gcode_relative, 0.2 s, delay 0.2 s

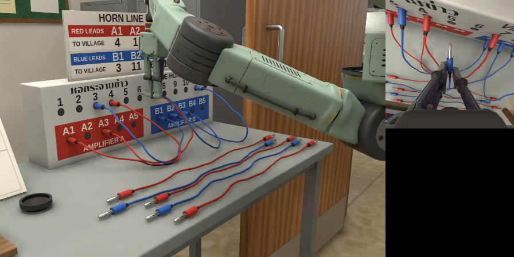R 750 57 170, 6 2 -100, 22 -98 0, 12. Base. Camera 31 766 324, 62 -74 -25, -77 -64 -1

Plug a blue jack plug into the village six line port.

G91 G1 X10.3 Y-8.5 Z-11.3 A0.1 B0.1 C-3.3 S0.5
